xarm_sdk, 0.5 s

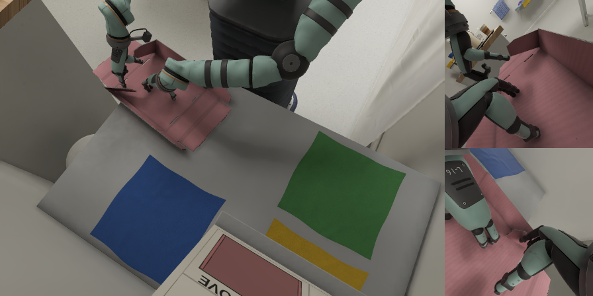R 410 -265 856, -24 2 -97, 97 -6 -24, 59, tips 13 -11 103, 13 85 105, 5 37 62. L 400 -164 814, 1 -2 -100, -7 100 -2, 76, tips 14 3 103, 18 -86 105, 3 -86 105. Base. Camera 718 282 1598, -30 -21 -93, -51 86 -3
right.set_servo_cartesian([409.8, -264.5, 855.9, -166.2, -0.1, 86.2])
right.set_gripper_position(626)
right.move_thumb(12.9, -10.9, 103.1)
right.move_index(13.3, 85.5, 105.1)
right.move_middle(5.3, 36.6, 62.2)
left.set_servo_cartesian([400.2, -163.7, 813.9, -179.1, 0.3, -176.0])
left.set_gripper_position(798)
left.move_thumb(13.6, 2.5, 103.4)
left.move_index(17.6, -85.8, 105.0)
left.move_middle(3.4, -85.6, 105.1)
base.move(0.0, 0.0, 0.0)

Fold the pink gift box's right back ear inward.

right.set_servo_cartesian([410.6, -265.0, 855.3, -166.1, -0.2, 86.2])
right.set_gripper_position(656)
right.move_thumb(12.9, -11.0, 103.7)
right.move_index(13.2, 91.4, 102.8)
right.move_middle(5.3, 36.6, 62.7)
left.set_servo_cartesian([400.4, -162.3, 805.8, -180.2, 0.2, -175.7])
left.set_gripper_position(803)
left.move_thumb(15.6, 2.6, 103.4)
left.move_middle(2.6, -87.4, 106.0)
base.move(0.1, 0.1, 0.0)
